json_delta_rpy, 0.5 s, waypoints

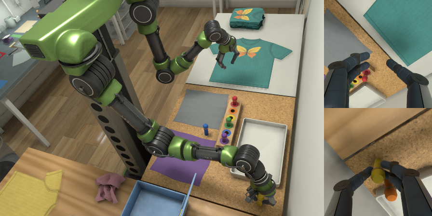R 672 -274 56, 0 0 -100, -91 42 0, 13, tips 0 -17 146, 12 13 147, -12 12 147. L 411 341 183, 0 0 -100, 74 67 0, 34, tips 0 26 145, 12 -25 147, -12 -25 147. Camera 664 -714 1096, -39 56 -73, 91 37 -20

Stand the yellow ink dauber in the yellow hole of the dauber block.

{"right": {"position": {"x": 0.5, "y": -0.7, "z": 41.7}, "grip": 0.00, "thumb": {"thumb_x": 0.0, "thumb_y": 9.0, "thumb_z": -4.0}, "index": {"index_x": 0.0, "index_y": -6.8, "index_z": -2.7}, "middle": {"middle_x": 0.0, "middle_y": -5.7, "middle_z": -3.0}}, "left": {"position": {"x": 0.1, "y": 0.1, "z": -0.1}, "thumb": {"thumb_x": 0.0, "thumb_y": 0.9, "thumb_z": 0.0}, "index": {"index_x": 0.0, "index_y": -0.5, "index_z": -0.1}, "middle": {"middle_x": 0.0, "middle_y": -0.1, "middle_z": -0.1}}}
